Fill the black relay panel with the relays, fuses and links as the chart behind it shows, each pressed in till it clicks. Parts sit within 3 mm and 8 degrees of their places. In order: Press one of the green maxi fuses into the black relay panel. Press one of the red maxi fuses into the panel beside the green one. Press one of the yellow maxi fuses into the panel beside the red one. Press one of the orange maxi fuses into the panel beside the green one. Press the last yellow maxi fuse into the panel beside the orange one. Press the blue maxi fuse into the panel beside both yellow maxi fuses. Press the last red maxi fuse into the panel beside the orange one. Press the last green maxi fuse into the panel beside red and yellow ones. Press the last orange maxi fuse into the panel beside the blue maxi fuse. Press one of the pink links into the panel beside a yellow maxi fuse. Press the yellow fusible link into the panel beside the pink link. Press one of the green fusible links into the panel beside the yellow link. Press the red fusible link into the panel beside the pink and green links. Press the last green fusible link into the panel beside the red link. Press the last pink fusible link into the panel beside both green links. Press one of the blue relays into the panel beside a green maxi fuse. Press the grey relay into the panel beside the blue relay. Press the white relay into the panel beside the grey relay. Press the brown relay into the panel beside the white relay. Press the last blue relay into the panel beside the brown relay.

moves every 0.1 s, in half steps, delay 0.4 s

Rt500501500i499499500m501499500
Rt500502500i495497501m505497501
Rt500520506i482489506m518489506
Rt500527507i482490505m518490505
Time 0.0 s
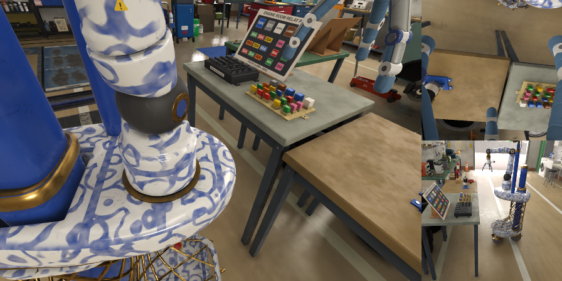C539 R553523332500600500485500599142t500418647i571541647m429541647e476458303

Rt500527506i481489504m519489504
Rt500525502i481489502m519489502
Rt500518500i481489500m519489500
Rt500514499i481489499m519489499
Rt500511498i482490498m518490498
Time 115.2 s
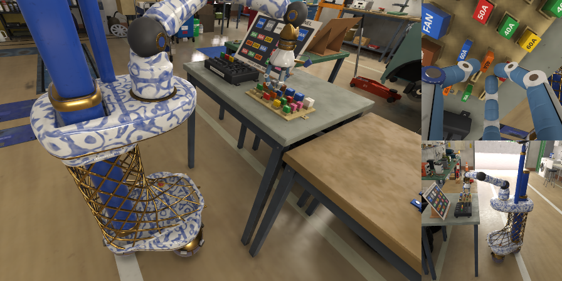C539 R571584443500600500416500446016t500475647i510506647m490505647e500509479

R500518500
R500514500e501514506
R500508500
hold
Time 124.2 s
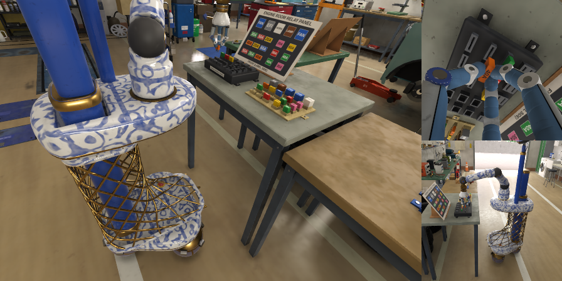C539 R516571536501600500585499553002t500483645i505502646m495502646e456492484

R503516501
R504518502
R502518503499498503500
R502518503
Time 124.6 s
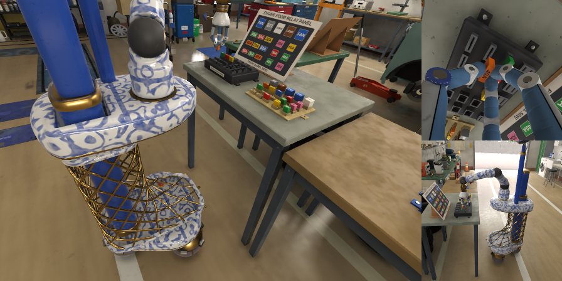C539 R515571536501600500585499553002t500483645i505502646m495502646e456492484

R504518502
R501514502
R500510500
R500512500
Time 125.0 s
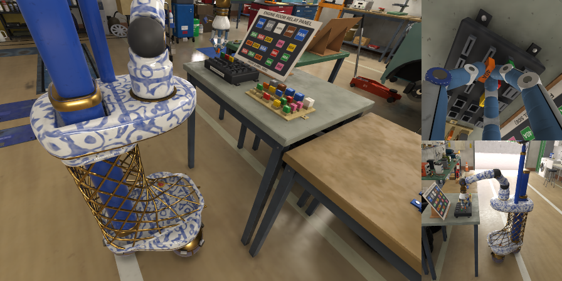C539 R516575537499600500584500554002t500483645i505502646m495502646e457494485

R500514500
R500516500
R501522497
R502524499
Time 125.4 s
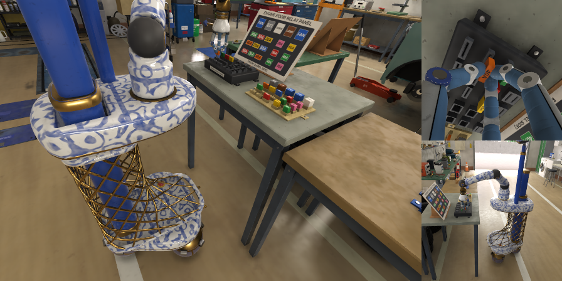C539 R516579537499600500584501554002t500483645i505502646m495502646e458495486

R500526500
R500522500
R500516500i469482471
R500508500
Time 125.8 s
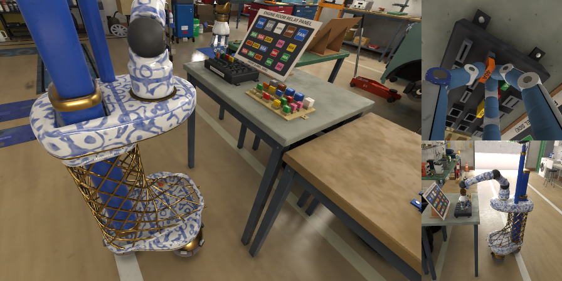C539 R516581537499600500584500554002t500483645i505502646m495502646e458496487

R500500500
R500500500
R500500500i469482470
hold
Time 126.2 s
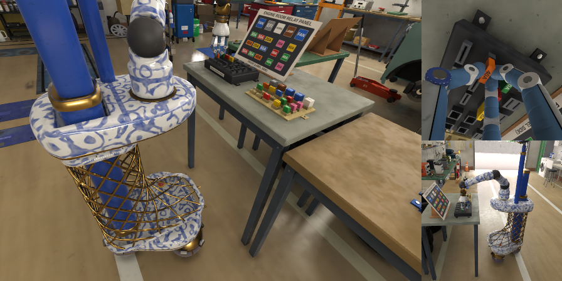C539 R516582537499600500584500554002t500483645i505502646m495502646e458497487

hold
R503498501t500520490i474485478m528485477
R503496501t500514493i480489485m521488484
Rt500510496i485492490m516491489
Rt500508497i488494493m513493492
R500498500t500506498i491496495m511495494
Rt500505498i492497496m509496495
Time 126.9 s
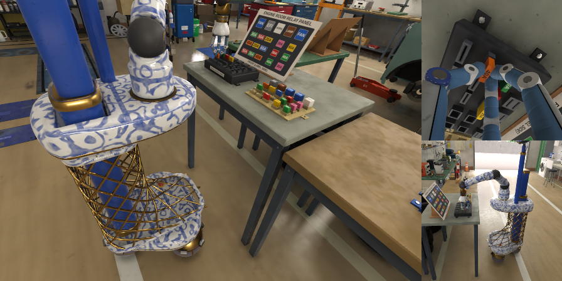C539 R516582537499600500584501554003t500483645i505502646m495502646e458496487

Rt500499500i501501500m500501500
Rt500498500
Ri501501500m499501500
Rt500499500i501501500m499501500
hold
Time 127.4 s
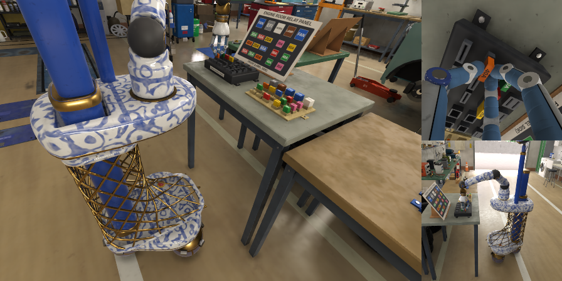C539 R516582537499600500584500554005t500481646i506503647m494502647e458496487

Rt500501500i501501500
Rt500501499m499501500
Ri501501500
Rt500501499
Rt500502499m499501500
Ri501501500
Rt500502500
Rt500501500m499501500
R500496500
R502484499t500501500
R504472495m499500500
R513466483m499500500e499486491
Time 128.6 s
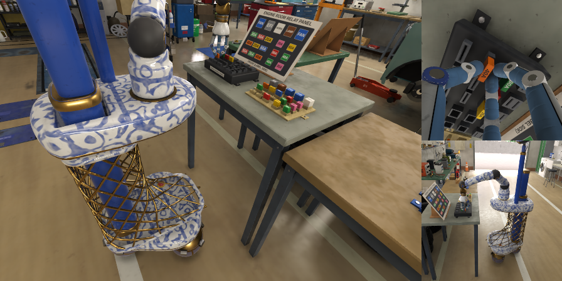C539 R516582537499600500584500554012t500480646i510505647m491505647e458496487

R525468465t500499500
R540480447t500498501m499501500
R551490430
R555496423t500498501
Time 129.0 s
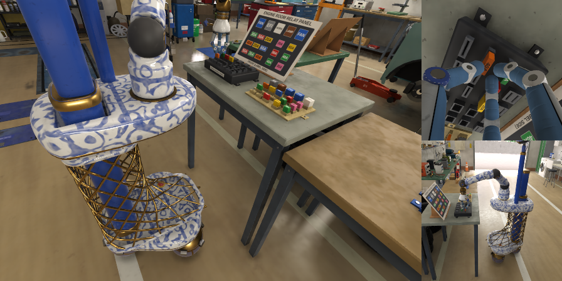C539 R517577536500600500584500554012t500480646i510506647m490506647e458495486

R558498419e526484486
R561498420t500499500e528490487
R561500420
R561500417
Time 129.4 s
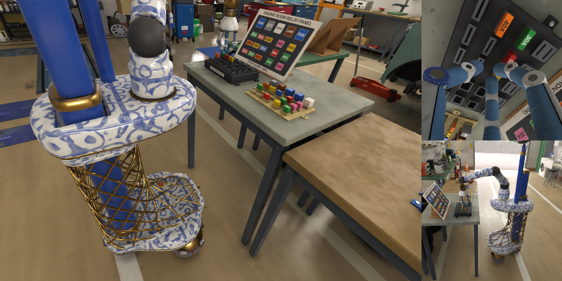C539 R525574526499600500584500554014t500479647i510506647m489506647e461490482

R559498418
R559500418e540496484
R561500420e541500486
R559500421e544500484
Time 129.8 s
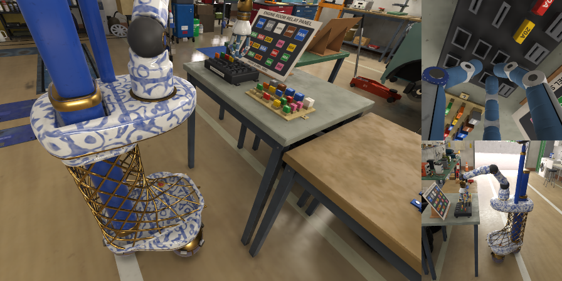C539 R540574506499600500584500554015t500478647i510506647m489506647e468486478

R559500418e549500481
R561500420499502498500e549504481
R561500420e550506478
R555504423e552510477
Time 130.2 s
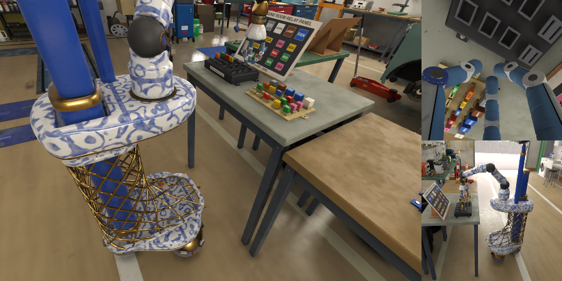C539 R552574491499600500584500554015t500477647i510506647m489506647e477485474

R551510430e549514481
R542520443
R532528457
R519532474
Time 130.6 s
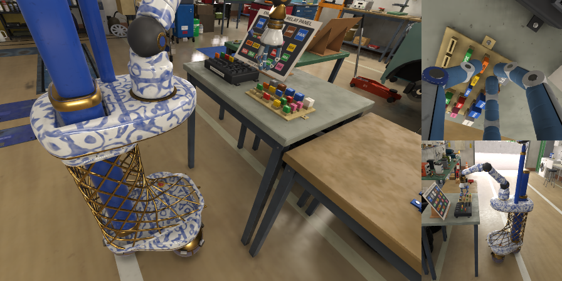C539 R567574471500600500585500553015t500477647i510506647m489506647e489486470

R510530489
R502518496
hold
hold
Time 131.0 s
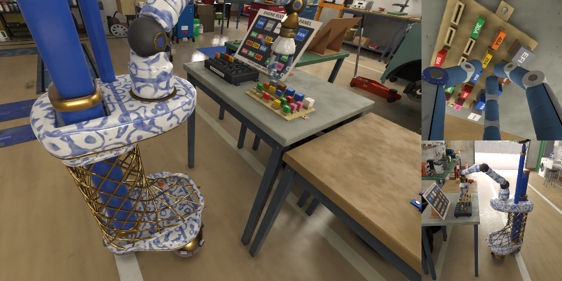C539 R575579460500600500585501553015t500477647i510506647m489506647e499489466

hold
R502510499
R503522501
R501526502
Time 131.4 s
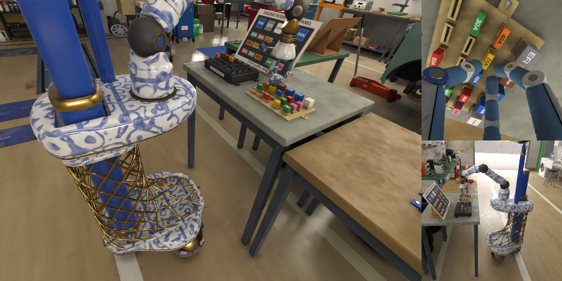C539 R576582459500600500585500553015t500477647i510506647m489506647e501491466

R500526500
R499522498
R500518500
hold
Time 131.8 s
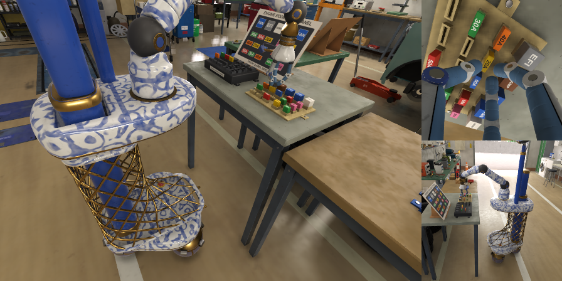C539 R576585459500600500585500553015t500477647i510506647m489506647e501492466

R500502500
hold
hold
Rt500504500i497498500m504498500
